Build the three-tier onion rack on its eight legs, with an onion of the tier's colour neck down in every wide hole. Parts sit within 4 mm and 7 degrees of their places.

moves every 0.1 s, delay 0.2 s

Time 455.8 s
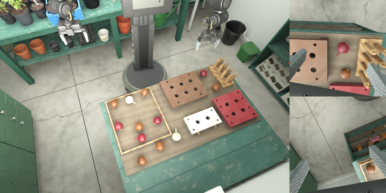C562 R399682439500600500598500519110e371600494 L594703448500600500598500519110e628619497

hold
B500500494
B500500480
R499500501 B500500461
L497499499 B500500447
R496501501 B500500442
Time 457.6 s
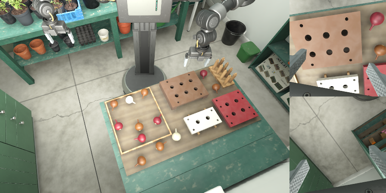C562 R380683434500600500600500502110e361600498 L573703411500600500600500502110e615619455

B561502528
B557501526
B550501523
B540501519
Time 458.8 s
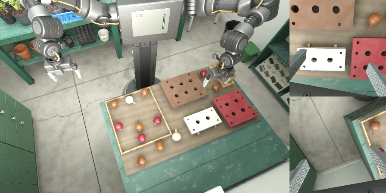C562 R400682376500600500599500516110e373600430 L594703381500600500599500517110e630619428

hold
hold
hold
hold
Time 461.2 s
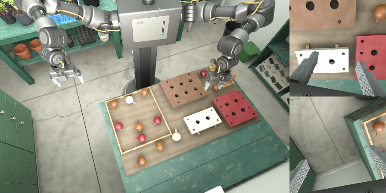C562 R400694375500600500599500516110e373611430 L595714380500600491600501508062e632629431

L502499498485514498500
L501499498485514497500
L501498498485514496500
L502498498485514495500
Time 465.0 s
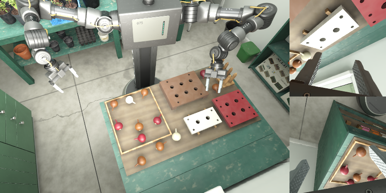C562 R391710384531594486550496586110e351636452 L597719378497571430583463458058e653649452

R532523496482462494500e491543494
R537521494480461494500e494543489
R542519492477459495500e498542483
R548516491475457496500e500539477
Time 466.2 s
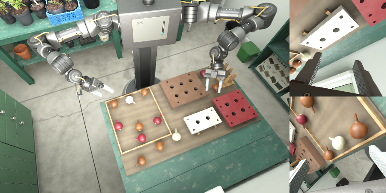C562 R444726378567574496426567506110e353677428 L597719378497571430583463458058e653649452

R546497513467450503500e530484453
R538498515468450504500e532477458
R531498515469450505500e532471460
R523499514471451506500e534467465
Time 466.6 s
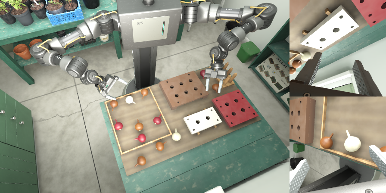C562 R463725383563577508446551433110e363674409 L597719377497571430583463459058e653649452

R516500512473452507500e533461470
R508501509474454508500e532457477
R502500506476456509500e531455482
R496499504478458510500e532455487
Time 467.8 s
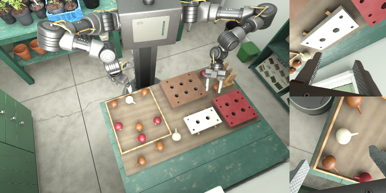C562 R463723386510600499587491451110e400627391 L597719378497571430583463458058e653649452

R481490492494482511500e517474511
R483491493495485510500e515477510
R485492494496488509500e513481510
R488492495497490507500e511485509
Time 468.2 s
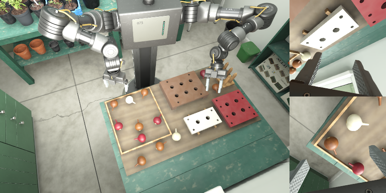C562 R456719383497600491597500475110e407615395 L597719378497571430583463458058e653649452

R491493496498493506500e508488507
R493495498498495504500e506492504
R496498499e503496502
hold
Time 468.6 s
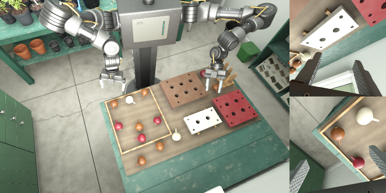C562 R451716381488598485599510490110e411609398 L597719378497571430583463458058e653649452

hold
hold
R500499500500500501460
R500498500499500501460e498504498
R500497499498500501460e497505497
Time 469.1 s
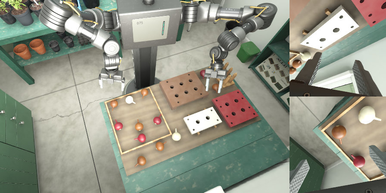C562 R450716381487598484599511491110e412608399 L597719378497571430583463458058e653649452

R499497499498500502500e499505496
R499500499497500503500e505504494
R499506500496500503470
R500515500496500503500e511515484
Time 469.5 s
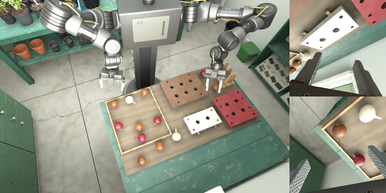C562 R450715381486597482599513491099e412609398 L597719378497571430583463458058e653649452

R500523499496500503500e516520478
R499533498496500503500
R498540498496500504500
R499544499496500504500
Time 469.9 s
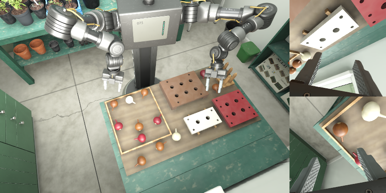C562 R450720381482596477598516490069e416614392 L598719378497571430583463458058e653649452

R500543499496500503500
R500538500496500502500e528534480
R499531500497500502500
R499522500498500502500
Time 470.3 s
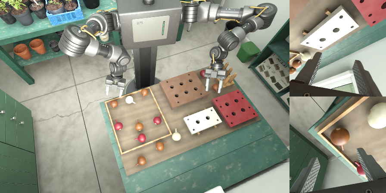C562 R449736380477593472597521489069e428628381 L597719378497571430583463458058e653649452

R500514500
R500506500
hold
R499500500
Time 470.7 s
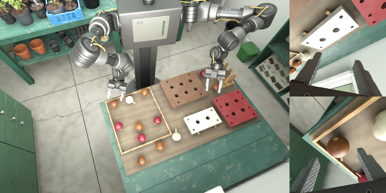C562 R449746380475592469597523488069e435637377 L597719378497571430583463458058e653649452

hold
hold
R498507498499500500500
R496515496
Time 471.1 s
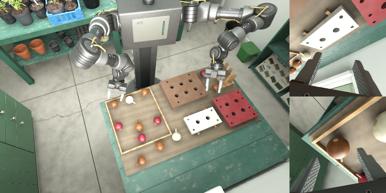C562 R449747380475592469597523489069e435638376 L597719378497571430583463458058e653649452

R495520494
R494521494
R494519495
R496515495
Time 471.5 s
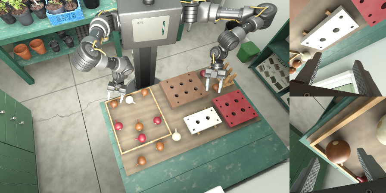C562 R448752378475591468597523488069e434643375 L598719378497571430583463458058e653649452

R498510497499501500500
R499506498
R499503500500500500500
hold
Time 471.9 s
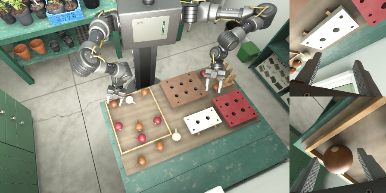C562 R446758376475591468597523488069e432649373 L597719378497571430583463458058e653649452

hold
R500499500500500500476
hold
hold
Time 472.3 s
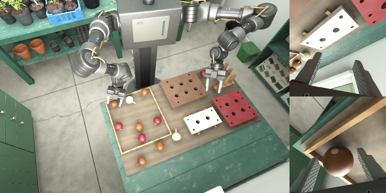C562 R446759376475591468597523488069e432650373 L597719378497571430583463458058e653649452

R500500500
hold
R500496500500500500492
R500490500
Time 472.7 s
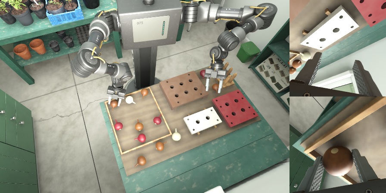C562 R446759376474591468597523488051e432650373 L597719378497571430583463458058e653649452

R505480502501501499500
R511472504503501497500e495469509
R522465507507502495500e491463512
R531463511510503493500e483471511
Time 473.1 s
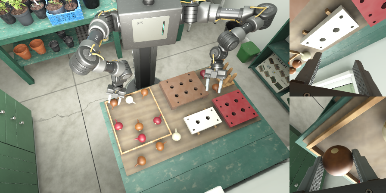C562 R447753377475592469597522487051e431646374 L597719377497571430583463458058e653649452

R540469514513505491500
R545478515515505489500
R549488516517505489500
R551494517517505489500
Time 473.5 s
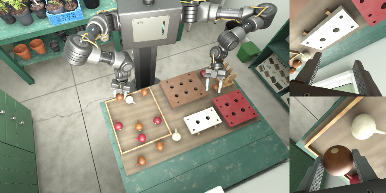C562 R460740381484597484598514485051e427635378 L597719378497571430583463458058e653649452

R550499517517506489500
R550500516517506489500
R550500516518506490500e512516493
R550499516518505490500
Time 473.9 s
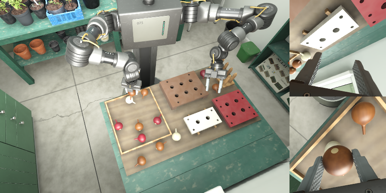C562 R480738388498600507598504480051e428636378 L598719378497571430583463458058e653649452

R549499517517505490500
R549499517517506491500e515521493
R549498516518506491500e518521494
R549497516518505491500
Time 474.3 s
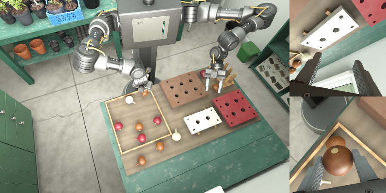C562 R499738394512594531596497473051e433643375 L597719378497571430583463458058e653649452

R549498516518505491500
R549498516518505492500
R549497516519505492500
R549496516519504492500
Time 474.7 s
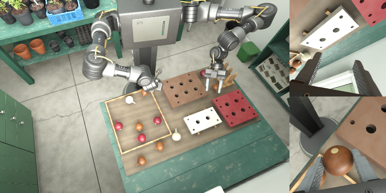C562 R519737401525582551593494465051e441653372 L597719378497571430583463458058e653649452

R548496515519504493500
R549496515518504493500
R548497515519504493500
R547499515518504493500
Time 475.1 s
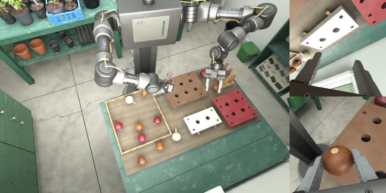C562 R538735407535563569591496458051e451667372 L597719378497571430583463458058e653649452

R541503512516503494500
R534505510514502495500
R524506507510502497500
R515504505506501498500
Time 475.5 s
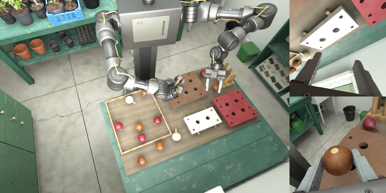C562 R556736412542542580589498454051e462681375 L597719378497571430583463458058e653649452

R507502502
hold
R499500500500501500500
R499500500
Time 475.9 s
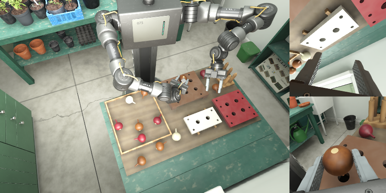C562 R561737414544535583588500453051e469688378 L597719378497571430583463458058e653649452

hold
hold
R500507501
R501514502500499500500
R501519502
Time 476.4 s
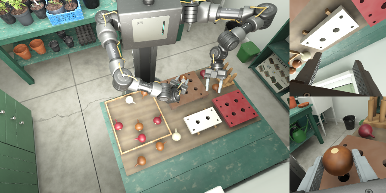C562 R561737414545535582588500452051e468688378 L597719378497571430583463458058e653649452

R500518500
R500515500
R499511500
hold
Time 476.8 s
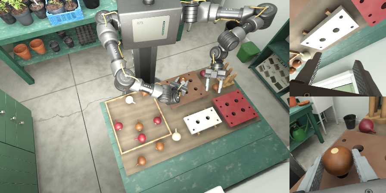C562 R562743414544535583588500453051e470691379 L598719378497571430583463458058e653649452

R500502500500500500510
R500503500500500501507
hold
hold
